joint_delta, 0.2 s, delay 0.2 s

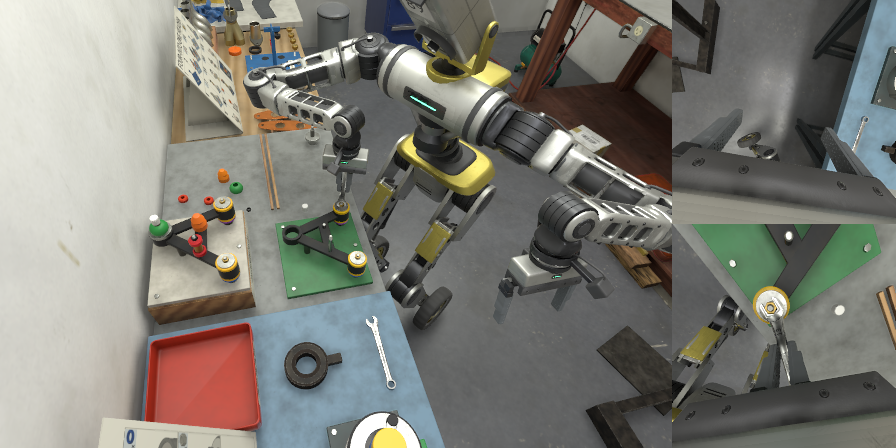R joints 74 35 -84 138 -102 97 62, 260 -93 96, 1 1 -100, 63 -78 0, 12. L joints 133 98 -113 129 -98 109 -92, 303 434 208, 13 22 -97, 87 -50 0, 110. Torso joints 325. Base. Camera 793 411 836, -45 -44 -78, -73 68 3

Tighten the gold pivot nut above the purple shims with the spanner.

R497491501501498504539488 B500500500
